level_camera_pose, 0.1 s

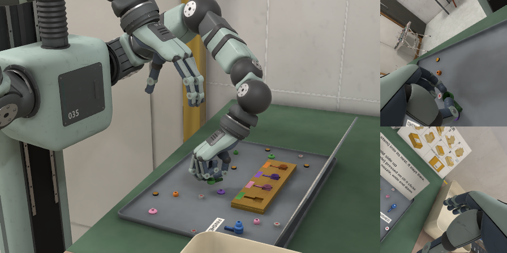R -30 271 845, 0 100 0, 84 0 -55, 81, tips 13 -10 103, 18 89 104, 3 90 105, -11 90 102. L 37 523 1019, 4 100 -2, 96 -4 28, 6, tips 15 -26 91, 15 -51 92, 5 -38 56, -8 -35 50. Base. Camera 549, 0 36 93, 100 1 0
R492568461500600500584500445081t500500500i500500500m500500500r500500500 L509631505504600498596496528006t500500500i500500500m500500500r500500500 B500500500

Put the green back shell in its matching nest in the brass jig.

L511630503506600498590496543000t500497499i500503499
